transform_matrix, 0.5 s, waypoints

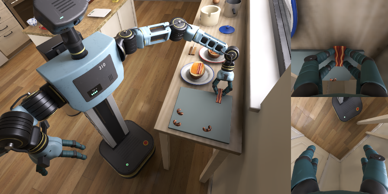R 276 -298 268, 0 0 -100, 48 88 0, 112, tips 19 -66 131, 19 66 131, -19 66 131, -19 -66 131. L 514 473 31, 13 -35 -93, 94 35 0, 22, tips 19 19 131, 19 -19 131, -19 -18 131, -19 17 131. Base. Camera 647 -202 788, -48 40 -78, 75 65 -12
right matrix: -0.878 0.479 -0.002 0.276 0.479 0.878 -0.003 -0.298 0.000 -0.003 -1.000 0.268; gripper: 0.112; thumb: 0.019 -0.066 0.131; index: 0.019 0.066 0.131; middle: -0.019 0.066 0.131; ring: -0.019 -0.066 0.131
left matrix: -0.322 0.938 0.130 0.514 0.870 0.348 -0.348 0.473 -0.372 0.001 -0.928 0.031; gripper: 0.022; thumb: 0.019 0.019 0.131; index: 0.019 -0.019 0.131; middle: -0.019 -0.018 0.131; ring: -0.019 0.017 0.131
base: 0.000 0.000 0.000

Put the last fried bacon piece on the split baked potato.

right matrix: -0.878 0.479 -0.002 0.275 0.479 0.878 -0.002 -0.298 0.001 -0.003 -1.000 0.268
left matrix: -0.322 0.938 0.130 0.522 0.870 0.347 -0.349 0.450 -0.372 0.001 -0.928 0.093; gripper: 0.018; thumb: 0.019 0.018 0.131; index: 0.019 -0.017 0.131; middle: -0.019 -0.017 0.130; ring: -0.019 0.017 0.130
